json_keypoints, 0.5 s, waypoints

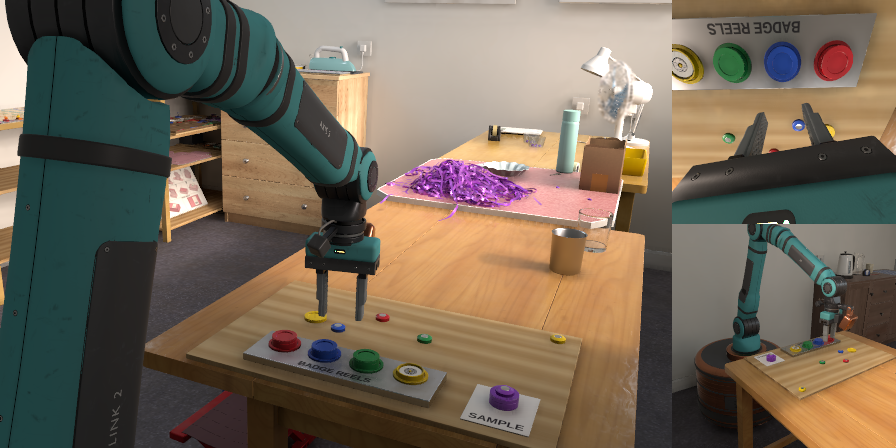R 713 -93 73, -1 0 -100, 0 100 0, 49. Camera -244 -292 508, 94 21 -29, 22 -97 3
{"arm": {"points": [714.0, -92.2, 192.6, 713.4, -127.1, 72.7, 713.4, -58.0, 72.5]}}

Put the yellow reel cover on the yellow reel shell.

{"arm": {"points": [793.6, -32.1, 166.1, 793.5, -66.5, 46.1, 793.6, 2.5, 46.1]}}
